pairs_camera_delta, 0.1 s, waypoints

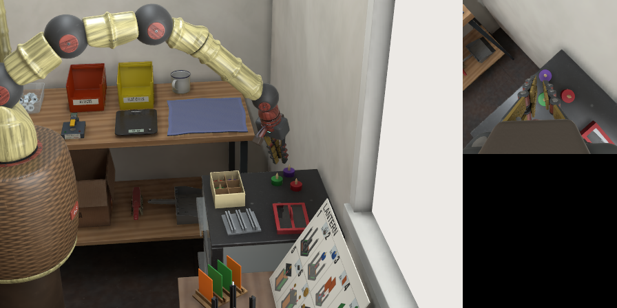R 160 9 2381, 22 64 74, 82 29 -49, 13. Camera 1255, 0 -87 -49

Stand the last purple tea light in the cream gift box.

position x=+30 y=-6 z=+15 rotation rx=-0.4 ry=+6.0 rz=+2.9
